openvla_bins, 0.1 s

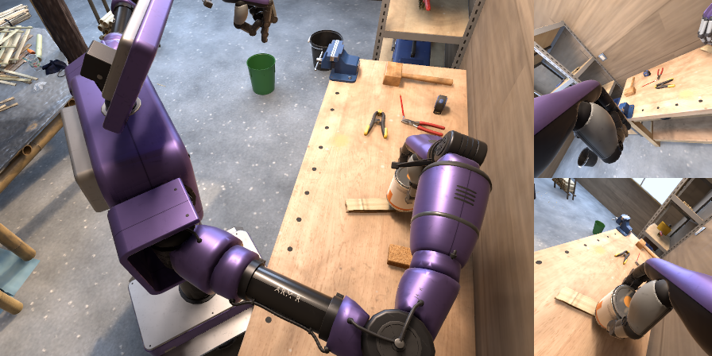R 454 12 1151, 5 63 77, 13 -77 62, 97, tips 27 20 218, 37 143 219, 7 143 220, -22 136 213, -48 140 191. L -12 -555 1408, 25 57 78, -94 32 6, 0, tips 36 -76 141, 31 -80 217, 10 -76 130, -18 -71 116, -39 -68 105. Camera 1086, -8 -62 -78

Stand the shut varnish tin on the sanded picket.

128 128 128 128 128 128 125 128 128 128 128 128 128 128 128 128 128 128 128 128 128 128 128 128 128 128 128 128 0 128 128 128 128 128 128 128 128 128 128 128 128 128 128 128
